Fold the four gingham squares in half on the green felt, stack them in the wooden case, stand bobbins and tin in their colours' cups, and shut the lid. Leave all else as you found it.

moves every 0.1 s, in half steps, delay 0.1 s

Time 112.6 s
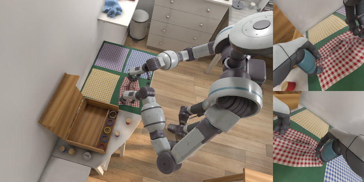C560 R522819456500600500403500524000t524556650i530573653m505558653e640795512 L512826412500600500598500482034t521469654i529415655m505415655e571781295

L500504500
hold
hold
hold
L500502500t500501500i500499500m501499500
Lt500505500i500496500m501495500
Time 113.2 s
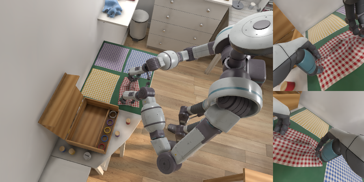C560 R522819456500600500403500524000t524556650i530573653m505558653e640795512 L512827412500600500598500482034t521469654i529415655m505415655e571781295

L500504500t500508500i500492500m500492500
L499504501t500510500i500490500m500490500
L500504500t500511500i500489500m500489500
L500504500t501515500i500489500m500487500
Lt501518499i500489500m500484500
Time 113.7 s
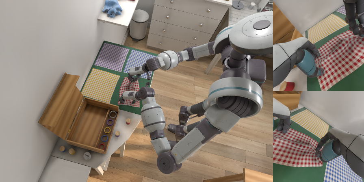C560 R522819456500600500403500524000t524556650i530573653m505558653e640795512 L512828412500600500598500482059t521481654i530401655m506401654e571781296

Lt501521498i500489500m500481499
Lt501521498i500489500m500479499
Lt500509500i500491500m500481499
L500502500t499500501m500486499
L500502500m500493500
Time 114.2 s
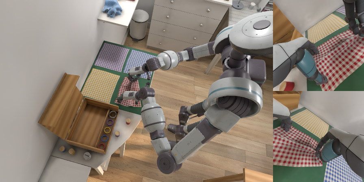C560 R522819456500600500403500524000t524556650i530573653m505558653e640795512 L512828412500600500598500482102t521503653i530385655m506376653e571782296

L500502500t500496501m500498501
L500504500t500493501i500503500m500506501
Lt501488501i500507500m500510501
L500504500t501482501i500511501m500512501
hold
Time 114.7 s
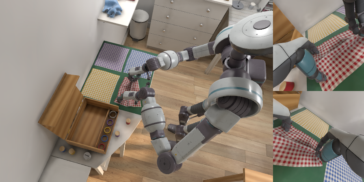C560 R522819456500600500403500524000t524556650i530573653m505558653e640795512 L512828412500600500598500482088t521494654i530391655m506380654e571782296

Lt500490500i500505500m500507501
L500504500t500497499i500501499
Lt500500499m500504500
L500504500i500501500m500506500
Lm500506500
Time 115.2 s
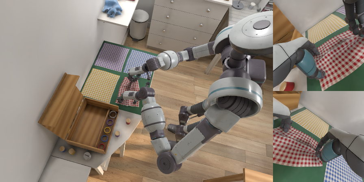C560 R522819456500600500403500524000t524556650i530573653m505558653e640795512 L512828412500600500598500482076t522487653i530396655m506385654e571782296

hold
Lm500504500
hold
Lt500501500m500503500
hold
hold
L501504499
Lt500501500
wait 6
Lt500502500i500499500
Lt499509501i500492501m500496501
Lt500516501i500483501m500487501
Lt500520499i500480499m500482500
